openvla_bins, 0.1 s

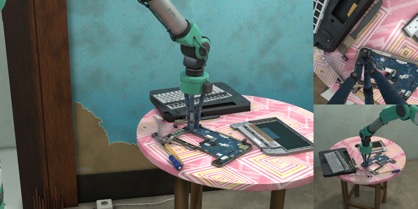R 129 77 1885, -1 92 38, 96 -10 25, 15. Camera 821, 1 -92 -39

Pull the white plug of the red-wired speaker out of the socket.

128 128 128 128 128 128 0
